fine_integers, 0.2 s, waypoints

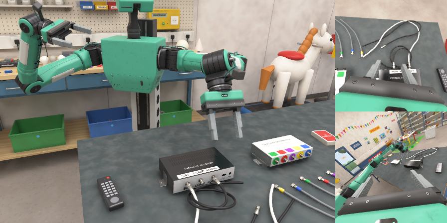R 564 -12 378, 4 98 -19, 95 -10 -31, 110. L 790 560 168, 51 25 -82, 43 -90 0, 60. Camera 1405 548 492, -89 -23 -40, -25 97 1
56444,-1244,37770,-15343,-10561,-9230,11000,78956,55965,16760,-28034,-6340,-8793,5988

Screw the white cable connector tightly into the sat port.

done
